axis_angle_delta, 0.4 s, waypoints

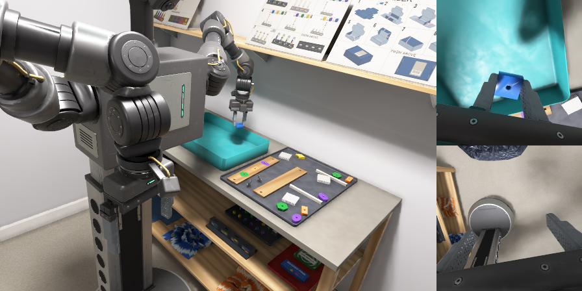R 419 -260 350, 1 0 -100, 13 -99 0, 110. L -99 666 148, 0 0 -100, 57 82 0, 36. Base. Camera 786 -501 733, -59 68 -44, 72 68 9

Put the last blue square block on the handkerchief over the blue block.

right position: 0.1 0.1 0.0; rotation: -0.40 0.31 -0.86 0.4
left position: -1.1 0.6 0.0; rotation: 0.27 0.93 -0.25 0.4; gripper: 3.0
